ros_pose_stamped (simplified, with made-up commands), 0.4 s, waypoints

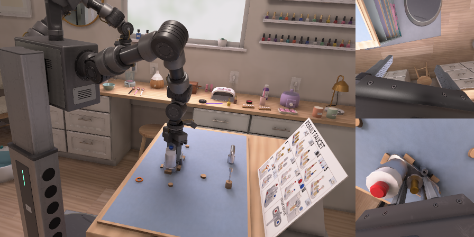R 172 -571 43, 0 0 -100, -30 -95 0, 40. L 456 -20 299, 0 0 -100, 0 100 0, 110. Base. Camera -699 -1145 619, 78 51 -36, 56 -82 6
right_pose: {position: {x: 0.1719, y: -0.5707, z: 0.0427}, orientation: {x: 0.988, y: -0.153, z: -0.001, w: 0.000}}
right_gripper: {position: 0.0405}
left_pose: {position: {x: 0.4564, y: -0.0197, z: 0.2993}, orientation: {x: 0.000, y: -1.000, z: 0.000, w: 0.000}}
left_gripper: {position: 0.1100}
base: {forward: 0.0000, left: 0.0000, turn_left: 0.000}

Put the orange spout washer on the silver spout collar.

right_pose: {position: {x: 0.1721, y: -0.5712, z: 0.0514}, orientation: {x: 0.988, y: -0.152, z: -0.001, w: 0.001}}
right_gripper: {position: 0.0550}
left_pose: {position: {x: 0.4565, y: -0.0200, z: 0.2993}, orientation: {x: 0.000, y: -1.000, z: 0.000, w: 0.000}}
base: {forward: -0.0001, left: 0.0000, turn_left: 0.000}
